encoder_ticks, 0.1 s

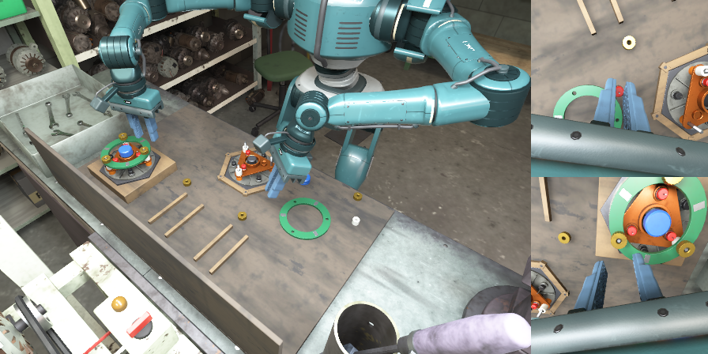R joints 90 48 -90 85 -90 90 -155, 523 -277 137, -1 0 -100, 22 -97 0, 33. L joints 91 34 -101 104 -102 61 -150, 493 65 98, 27 -25 -93, -69 -73 0, 11. Torso joints 369. Base. Camera 933 313 650, -60 -36 -71, -52 86 0
3074,2589,1023,3015,1028,3077,280,33,3088,2436,898,3231,884,2743,345,11,369,0,0,2048

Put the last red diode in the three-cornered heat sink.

3074,2590,1023,3019,1026,3074,281,33,3092,2407,906,3299,887,2752,336,0,369,0,0,2048
